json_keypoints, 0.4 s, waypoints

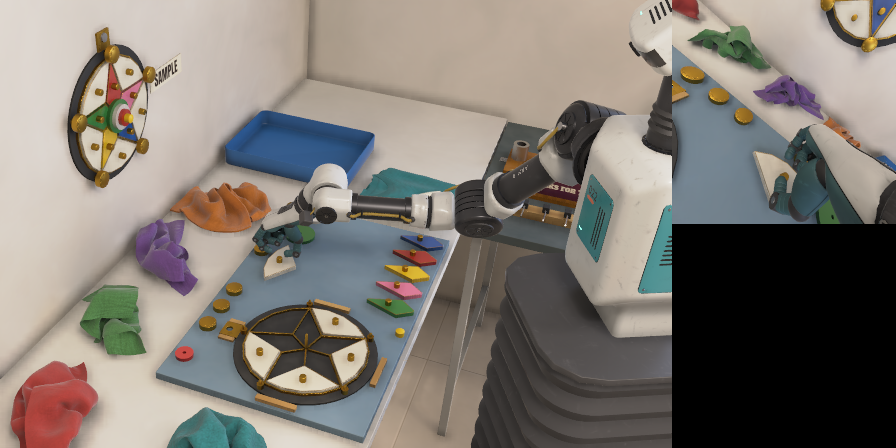R 502 -518 861, 0 1 -100, 92 -39 -1, 15, tips 17 26 106, 17 68 108, 6 44 74, -10 41 66, -21 40 59. Base. Camera 621 958 1938, -14 -82 -55, -99 13 5
{"arm": {"points": [502.7, -519.5, 981.2, 486.2, -511.6, 861.3, 518.3, -525.1, 861.1], "thumb": [17.2, 25.9, 106.5], "index": [17.4, 67.7, 107.6], "middle": [6.5, 43.9, 73.9], "ring": [-9.9, 40.8, 65.6], "little": [-21.1, 39.6, 59.2]}, "base": [0.0, 0.0, 0.000]}

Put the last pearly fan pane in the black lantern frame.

{"arm": {"points": [497.4, -543.0, 965.8, 481.7, -535.2, 845.8, 512.7, -551.1, 845.7], "thumb": [16.9, 25.3, 106.5], "index": [17.3, 68.2, 107.6], "middle": [5.7, 43.3, 73.6], "ring": [-9.9, 40.8, 65.8], "little": [-20.8, 39.6, 59.1]}, "base": [0.1, 0.3, 0.000]}
